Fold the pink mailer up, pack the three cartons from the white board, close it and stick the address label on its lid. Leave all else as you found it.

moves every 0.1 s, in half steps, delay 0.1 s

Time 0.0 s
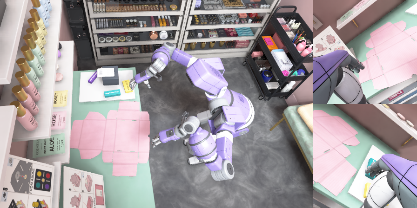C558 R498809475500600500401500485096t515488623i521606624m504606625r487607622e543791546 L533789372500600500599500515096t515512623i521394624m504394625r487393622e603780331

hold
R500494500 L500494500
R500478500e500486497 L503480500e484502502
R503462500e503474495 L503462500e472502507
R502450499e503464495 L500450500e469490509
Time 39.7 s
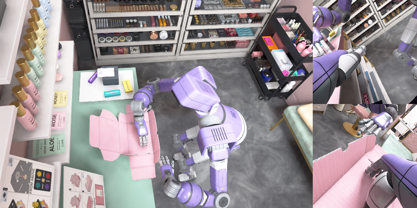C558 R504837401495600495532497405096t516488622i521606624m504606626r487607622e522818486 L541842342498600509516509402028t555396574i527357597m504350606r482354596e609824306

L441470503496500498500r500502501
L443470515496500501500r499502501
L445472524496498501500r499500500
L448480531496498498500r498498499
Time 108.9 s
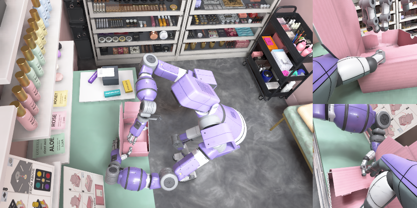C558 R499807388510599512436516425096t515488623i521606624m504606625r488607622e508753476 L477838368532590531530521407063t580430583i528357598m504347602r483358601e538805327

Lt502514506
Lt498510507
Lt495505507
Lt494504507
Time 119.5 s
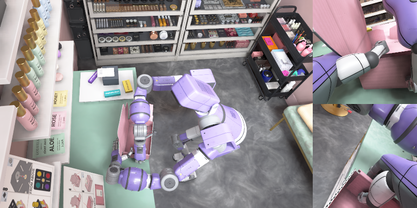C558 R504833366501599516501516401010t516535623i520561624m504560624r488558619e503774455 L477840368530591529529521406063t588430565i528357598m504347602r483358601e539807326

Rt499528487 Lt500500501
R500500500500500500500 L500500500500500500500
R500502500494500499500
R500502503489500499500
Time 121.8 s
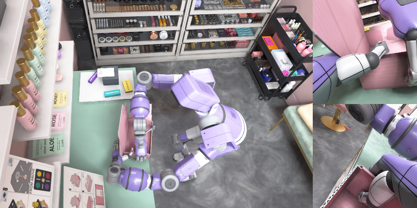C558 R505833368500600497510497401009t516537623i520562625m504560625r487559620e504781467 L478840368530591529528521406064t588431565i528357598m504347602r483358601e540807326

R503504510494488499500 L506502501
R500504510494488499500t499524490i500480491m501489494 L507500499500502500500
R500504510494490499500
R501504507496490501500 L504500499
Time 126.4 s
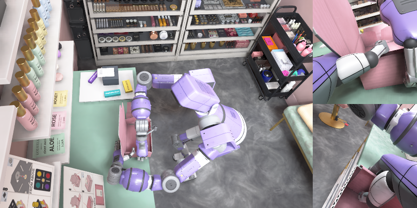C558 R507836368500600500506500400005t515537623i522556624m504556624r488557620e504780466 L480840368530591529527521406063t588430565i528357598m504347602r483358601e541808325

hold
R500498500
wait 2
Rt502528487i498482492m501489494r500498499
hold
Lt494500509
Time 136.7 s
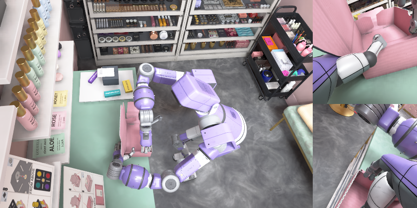C558 R511817381499598522505522403078t515499624i521592626m505593624r487595621e504765468 L478843364524597509522504403058t591425555i528357598m504347602r483357600e540806324

hold
Rm499505501
R500506500t500505500i500500499m499497501r500496500 L499508498
R500490500t500510500i500493500m499490501r500490500e501484492 L493498498
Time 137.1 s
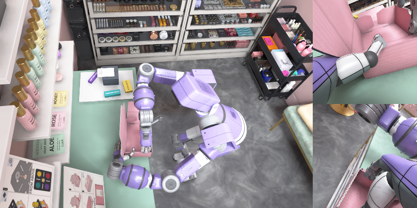C558 R511818382499598522505522403079t515499624i521594626m504593625r487595621e504765468 L478843364523597509522504403058t592426555i528357598m504347602r483357600e540806324

R499474498t500513500i500489500m500488500r500488500e504474492 L493486501500500500500
R497472500t500512500i500488500m500488500r500488500 L501480504511496491500
R498478501t500511500i500489500m500488500r500488500 L509478511521494481500
R500486503500500500500t500510500i500488500m500489500r500488500 L515482509523492474500
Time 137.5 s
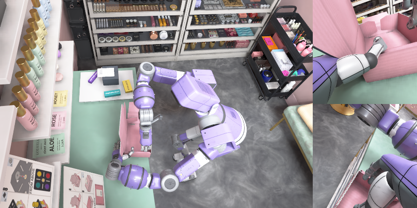C558 R511813382499597524505524403052t515513624i521582625m504580625r487581621e505761468 L478840365528595515524508403058t589426560i528357598m504347602r483357601e539804325

R497486510496500501500t500508500i500490500m500495500r500495500 L515484496521492475500
R492488525487502500500t500502500i500494500m500496500r500496500 L512492467518494478500
R489490537479504499500t500503500 L508500440513496484500
R488492543476504499500t500504499i500497499m500497499 L502506422509500498500
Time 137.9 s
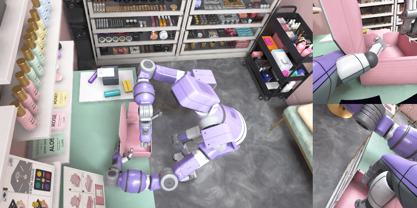C558 R509810385499598517504517402035t515521624i521571626m504571625r487572621e505761472 L482837361543585530531517407058t589425560i528357598m504347602r483357601e538804326

R487492541476504499500t500499500i500499500m500499500 L500510416502502512500
R486490540476504499500t500501500 L498506417495504522500
R487492538479504499500m500501500 L499500424491504530500
R491494533483504498500t500501500 L509490437488506533500
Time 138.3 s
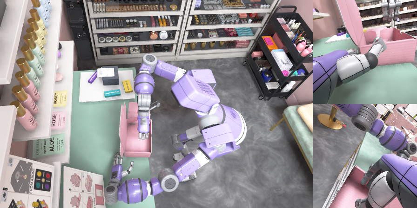C558 R507808393499600499501499400032t515523624i521570625m504570625r487571621e509767490 L481838343534589530528521406058t589426560i528357598m504347602r483357601e538800324

R495498522489502499500 L524480447482508529500e560506437
R497500510 L542466456478508527500
L556456468476510524500
R500500500500500500500 L562452471474512526500
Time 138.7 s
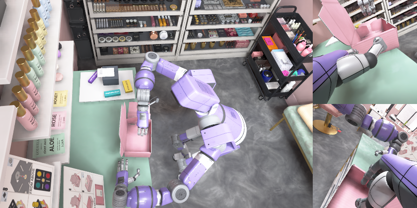C558 R506807397500600491500491400032t515523624i521570626m504571625r487571621e513771498 L487833332514598516518513403058t589425560i528357598m504347602r483357601e549800311

L556454484476510522500
L545456518482508512500
L530456553485508507500
L520458579488508502500
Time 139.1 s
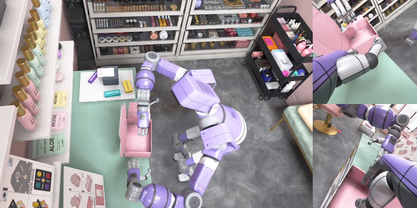C558 R506807397500600491500491400032t515524624i521570626m504571625r487571621e513771498 L497822332500600498510498400058t589426560i528357598m504347602r483357601e564798300

L516458594492508499500
L514458598492508499500e459488520
L513462587492506499500e459484520
Re501492502 L507480548
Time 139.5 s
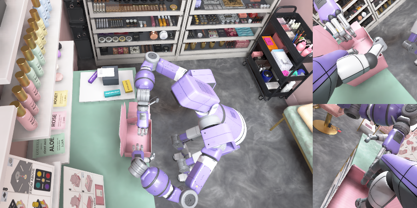C558 R506807397500600491500491400032t515524624i521570626m504571625r487571621e513771498 L501813351499599490504490401058t589426560i528357598m504347602r483357601e558796303

hold
L499500498
hold
Lt501501501i500501501
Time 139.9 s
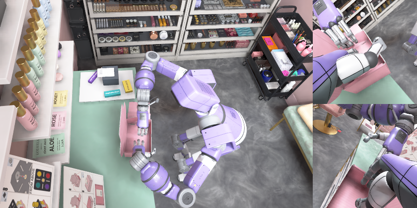C558 R506807397500600491500491400032t515524624i521570626m504571625r487571621e513769498 L502812355499599489503489401058t589425560i528357598m504347602r483357601e555795304

Lt505512512i498506507m500504504r500501501
Lt500537536i496515514m500516513r501507507
Lt475560554i494524519m500526518r503517514
Lt434569551i495525517m500537518r504527516
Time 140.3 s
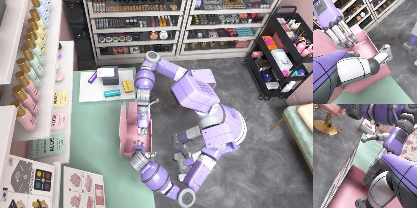C558 R506807397500600491500491400032t515524624i521570626m504571625r487571621e513769498 L502812355499599489503489401071t594449584i525368609m504357611r483363606e555795304

Lt428550529m499530511r504526512
Lt448528507i499510505
Li499508503m500508501
Lt492504498r500502500
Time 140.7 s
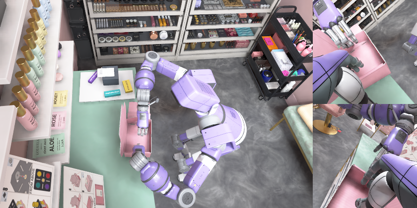C558 R506807397500600491500491400032t515524624i521570626m504571625r487571621e513770498 L502812355499599489503489401096t520510624i521389622m504391625r488392622e555795304

Re499508498
Re496532495
Re494556489 Lt499500500
R499500498e494564487
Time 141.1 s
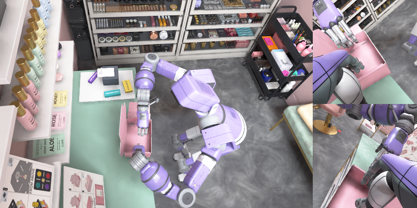C558 R506807397500600491500491400032t515524624i521570626m504571625r487571621e513773498 L502811355499599489503489401096t515512623i521394624m504394625r488393622e555795304

Re496566483
Re498566478
Re500568474
Re502568468
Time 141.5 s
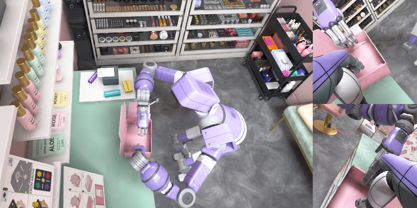C558 R506807397500600491500491400032t515524624i521570626m504571625r487571621e512787494 L502812355499599489503489401096t515512623i521394624m504394625r488393622e555795304

Re504568463
Re506566457
Re507550464
hold
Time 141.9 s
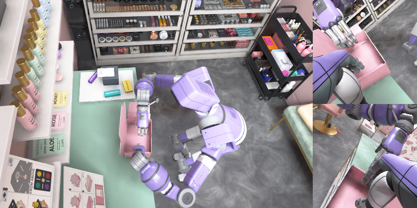C558 R506807397500600491500491400032t515524624i521570626m504571625r487571621e513802486 L502812355499599489503489401096t515512623i521394624m504394625r488393622e555795304

hold
hold
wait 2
R496498544493504501500 L499502524503502500500t500496501i500503501m500502500r500501500
R492494586486506501500 L495506548504502502500t500489502i500510502m500507500r500507500
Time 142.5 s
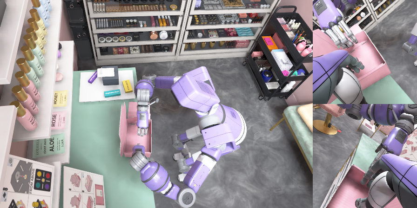C558 R506807397500600491500491400032t515524624i521570626m504571625r487571621e513805484 L502812355499599489503489401096t515512623i521394624m504394625r488393622e555795304

R492492606483506501500 L492506560505502503500m500512500r500512500
R493494603483508498500 L492506557505502503500m500505500r500505500
R490496597483508498500 L493508552505502503500i500503500m500505500r500505500
R489498601483506501500 L492508555505502503500t500492501i500504501
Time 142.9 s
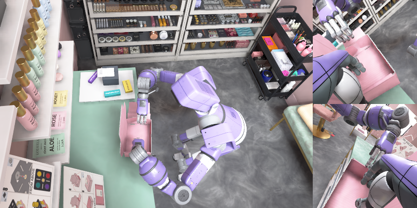C558 R504806417498598479494479402032t515524624i521570626m504571625r487571621e526807506 L500813366497600493502493400083t515502625i521404626m504403625r488403622e551797308

R490502600483506501500e593496582 L494506556505502503500t500499500i500501500r500502500
R490506600483508501500e597494571 L495508555507500502500t500494500i500503500m500502500r500501500
R490508597483506501500e594498553 L493516549507500502500t501486500i500508500m500505500
R492506593483506501500e582510532 L494528541505502503500t500501500i500499500m500501500
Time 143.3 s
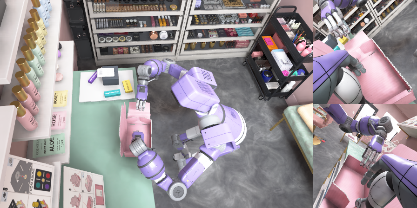C558 R502806439496594466489466407032t515524624i521570626m504571625r487571621e547806524 L499815379495600497501497400076t515497625i521407626m504406625r488405622e546800314

R495506583486506501500 L497558522t500508499m500499500
R498508571490504500500 L499582506i500495499
R499516560490504500500 L500582500
R496526549490506500500 L499564498
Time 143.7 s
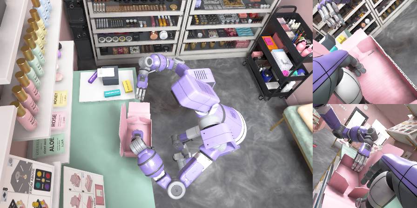C558 R501807457493589456487455412032t515524624i521570626m504571625r487571621e562810528 L498826384494600499500499400078t515499625i521406626m504406625r488405622e548807316

R494540538490506500500 L500540500
R494552528488504502500 L500522500
R495556522488504502500 L500514500
R493556521488506502500 L500512500
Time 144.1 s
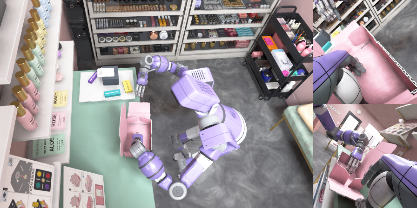C558 R500815465489585448484447417032t515524624i521570626m504571625r487571621e569819524 L498836384494600500500500400080t515501624i521406625m504406625r488405622e551811316

R493554521488506502500 L500514500
R492554519487506503500 L499518498
R495542507488502502500 L499518498i501499500m500499500
R497530492491500502500 Lt500499500
